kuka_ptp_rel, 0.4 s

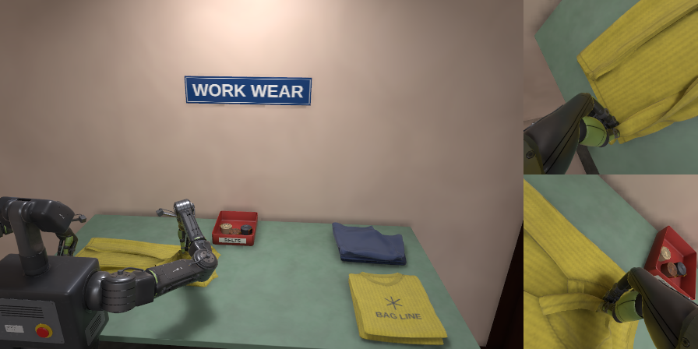R joints 71 37 -52 78 61 -95 30, 571 -248 69, -35 2 -94, 94 1 -35, 0, tips 15 38 125, 22 50 126, 6 49 126, -13 47 122, -28 49 109. L joints 92 45 -93 86 86 -85 42, 501 243 46, -53 2 -85, -85 -2 53, 0, tips 16 -36 126, 22 -51 126, 2 -50 126, -13 -47 121, -27 -49 109. Torso joints 333. Base. Camera -811 -691 994, 92 7 -37, 8 -100 0

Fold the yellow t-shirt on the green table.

R: PTP_REL {A1 -0.62, A2 -0.86, A3 -0.44, A4 -2.05, A5 -0.47, A6 1.07, A7 -0.98}
R: GRIP(0.4)
L: PTP_REL {A1 -0.36, A2 -0.84, A3 0.02, A4 -1.71, A5 0.59, A6 -0.33, A7 -0.90}
